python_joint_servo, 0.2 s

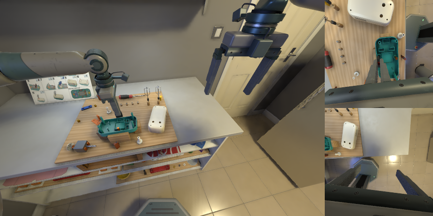R joints 126 47 -92 117 -56 100 -107, 451 -224 1194, 0 0 -100, 0 -100 0, 128. L joints 107 47 -101 117 101 -86 -8, 529 231 1004, 0 0 -100, -97 -24 0, 9. Torso joints 676. Base. Camera 137 0 1406, 73 0 -69, 0 -100 0
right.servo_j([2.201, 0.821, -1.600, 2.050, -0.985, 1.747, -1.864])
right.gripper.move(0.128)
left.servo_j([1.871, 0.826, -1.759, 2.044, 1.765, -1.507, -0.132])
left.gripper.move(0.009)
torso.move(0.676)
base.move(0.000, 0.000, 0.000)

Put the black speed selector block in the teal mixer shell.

left.servo_j([1.860, 0.833, -1.762, 2.054, 1.755, -1.503, -0.175])
left.gripper.move(0.000)
